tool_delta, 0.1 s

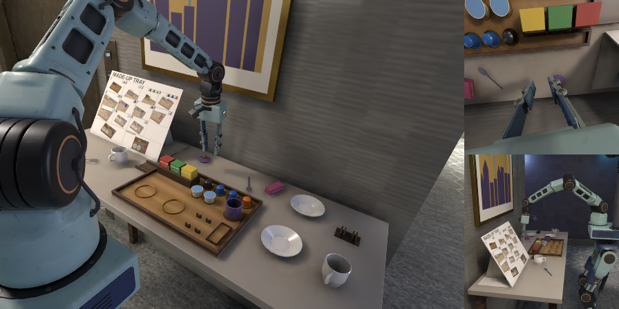R -35 421 852, 6 99 13, -93 1 37, 34. Base. Camera 521, 5 46 89, 99 -10 0

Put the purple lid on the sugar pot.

R467530514499499500500 B500500500
